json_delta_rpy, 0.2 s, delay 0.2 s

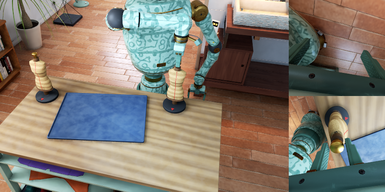R 427 -11 1131, 0 0 -100, 87 -49 0, 35. L 12 358 462, 0 0 -100, 47 88 0, 110. Base. Camera 1453 -478 1862, -73 21 -65, 27 96 0

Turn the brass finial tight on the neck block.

{"right": {"position": {"x": 0.1, "y": -0.1, "z": 0.1}, "rotation": {"roll": 0.0, "pitch": 0.0, "yaw": 25.5}}}
